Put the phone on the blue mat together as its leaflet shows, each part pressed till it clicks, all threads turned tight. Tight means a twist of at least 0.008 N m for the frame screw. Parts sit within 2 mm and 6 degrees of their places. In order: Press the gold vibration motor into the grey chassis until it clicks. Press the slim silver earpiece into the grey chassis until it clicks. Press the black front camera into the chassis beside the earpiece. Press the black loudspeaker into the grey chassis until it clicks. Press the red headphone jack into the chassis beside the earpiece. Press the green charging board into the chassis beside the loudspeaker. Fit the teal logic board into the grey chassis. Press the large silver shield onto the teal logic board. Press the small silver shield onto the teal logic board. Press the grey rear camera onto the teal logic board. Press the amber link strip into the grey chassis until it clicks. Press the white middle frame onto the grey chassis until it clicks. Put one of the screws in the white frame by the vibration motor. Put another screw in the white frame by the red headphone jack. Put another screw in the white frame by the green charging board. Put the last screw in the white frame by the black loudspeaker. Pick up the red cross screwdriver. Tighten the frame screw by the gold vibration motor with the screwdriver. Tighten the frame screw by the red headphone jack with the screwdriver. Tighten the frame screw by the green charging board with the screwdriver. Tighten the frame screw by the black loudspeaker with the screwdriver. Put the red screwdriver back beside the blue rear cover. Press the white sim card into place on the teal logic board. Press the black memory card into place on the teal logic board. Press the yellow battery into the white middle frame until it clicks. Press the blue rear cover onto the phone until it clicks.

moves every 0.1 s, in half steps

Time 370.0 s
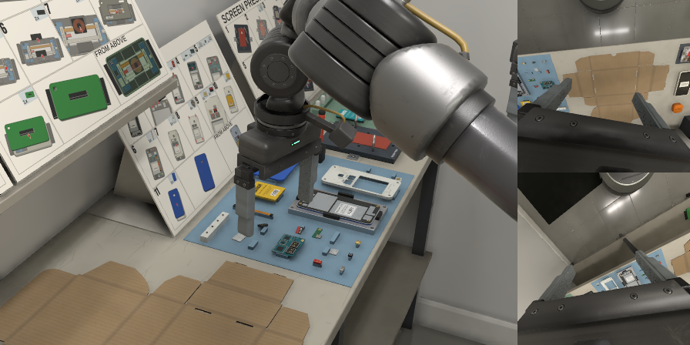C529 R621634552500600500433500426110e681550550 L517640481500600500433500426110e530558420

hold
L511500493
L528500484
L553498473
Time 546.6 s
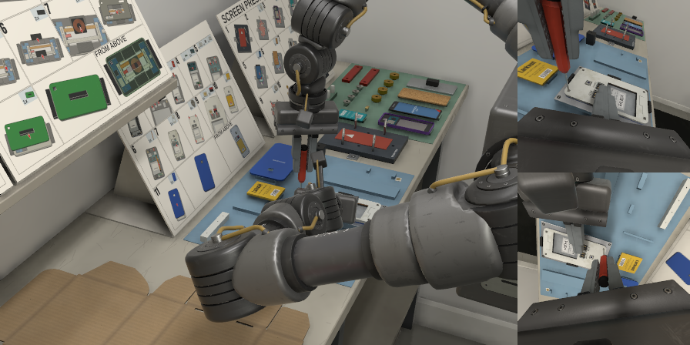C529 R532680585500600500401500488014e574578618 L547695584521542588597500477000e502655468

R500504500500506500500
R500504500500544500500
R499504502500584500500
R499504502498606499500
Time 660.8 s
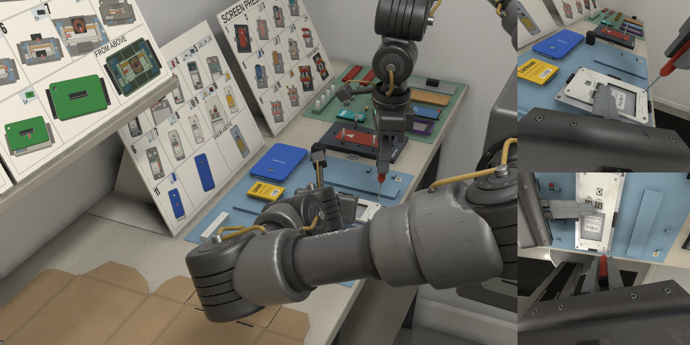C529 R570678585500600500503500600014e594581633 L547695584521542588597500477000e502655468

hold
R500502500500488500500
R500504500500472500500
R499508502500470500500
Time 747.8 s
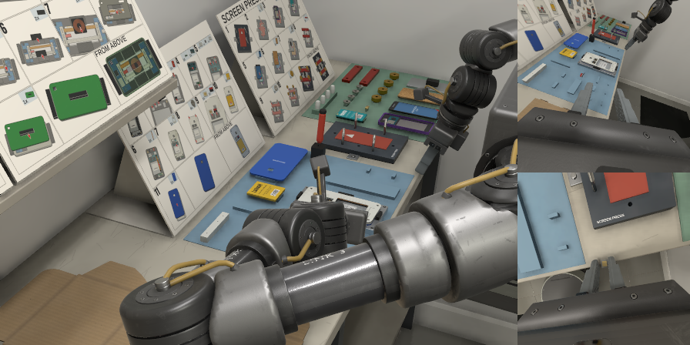C529 R599702632469594514542500591017e677615639 L542667526520544588597500477040e490633414

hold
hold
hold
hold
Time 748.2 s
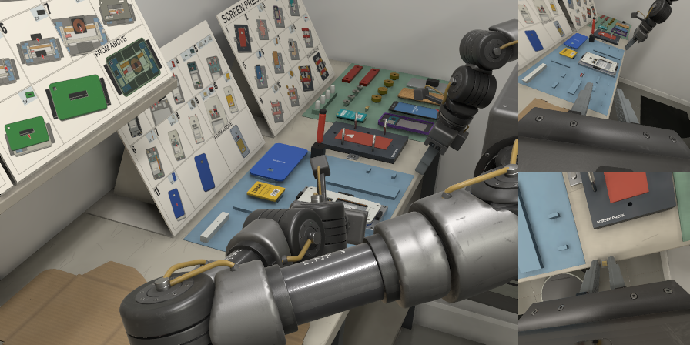C529 R599702632469594514542500591017e677615639 L542667526520544588597500477040e490633414

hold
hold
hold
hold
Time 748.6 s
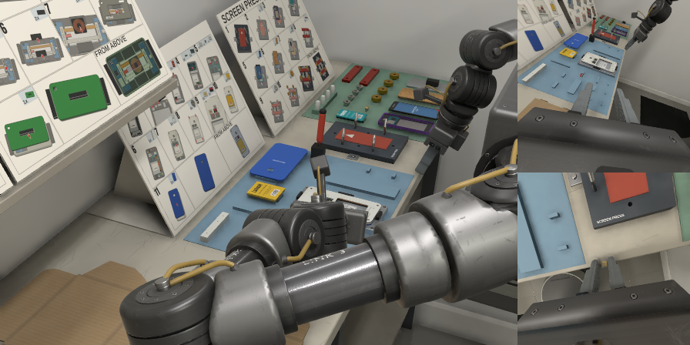C529 R599702632469594514542500591017e677615639 L542667526520544588597500477040e490633414

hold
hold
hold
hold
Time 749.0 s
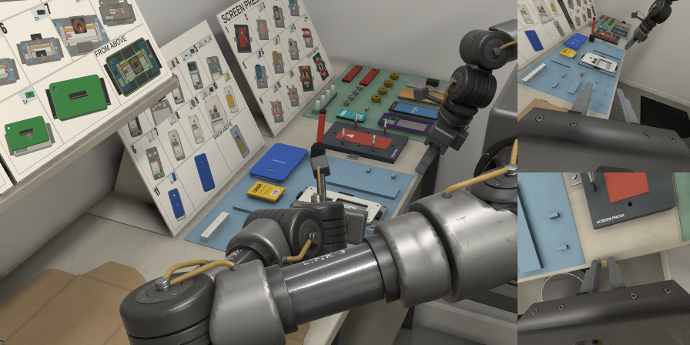C529 R599702632469594514542500591017e677615639 L542667526520544588597500477040e490633414

R500500500500500500497
R500500500500500500496
hold
R500500500500500500497
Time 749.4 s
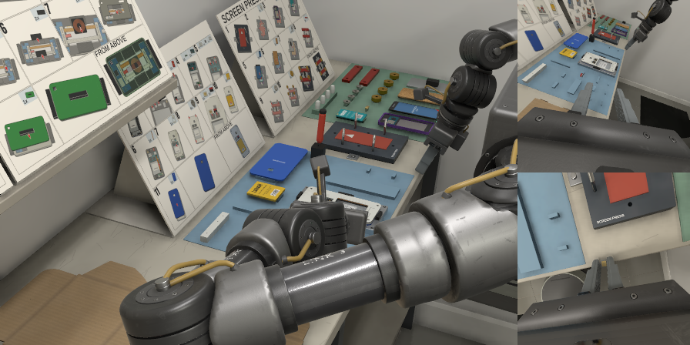C529 R599702632469594514542500591011e677615639 L542667526520544588597500477040e490633414

hold
hold
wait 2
R496490502
R486480501
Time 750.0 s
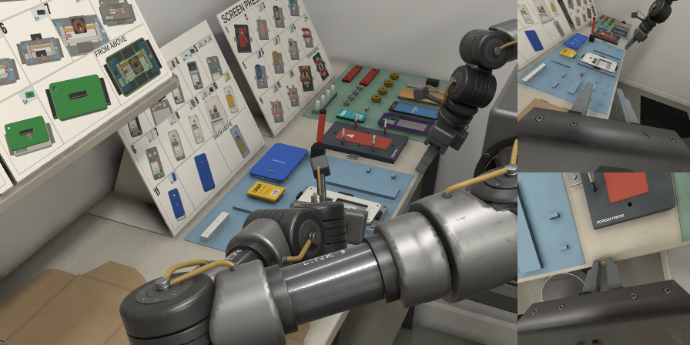C529 R599702632469594514542500591012e676615639 L542667526520544588597500477040e490633414

R463470495500492500500
R443466484500482500500
R437474466500468500500
R440488451500456500500
